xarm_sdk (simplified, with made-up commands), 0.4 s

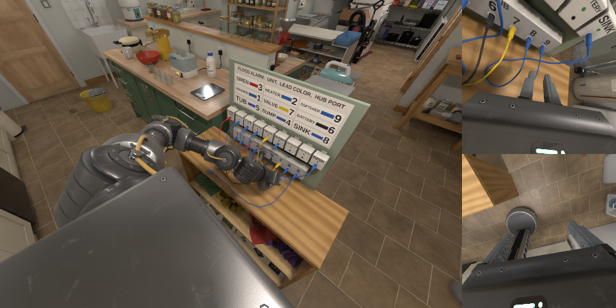R 391 -383 442, 0 0 -100, 0 -100 0, 110. L 531 237 147, 72 -25 -65, 7 -90 42, 19. Base. Head 48 47. Camera 103 60 745, 46 51 -73, 74 -67 0
right.set_servo_cartesian([390.8, -382.5, 442.4, 180.0, 0.0, -0.1])
right.set_gripper_position(850)
left.set_servo_cartesian([531.4, 236.8, 146.9, 147.0, -39.1, 26.7])
left.set_gripper_position(145)
base.move(0.0, 0.0, 0.0)
head.move(48.0, 47.0)

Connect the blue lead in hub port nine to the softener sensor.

right.set_servo_cartesian([391.3, -383.0, 442.2, 180.0, 0.0, -0.1])
left.set_servo_cartesian([495.5, 240.2, 160.6, 151.0, -37.5, 22.9])
head.move(47.8, 47.0)
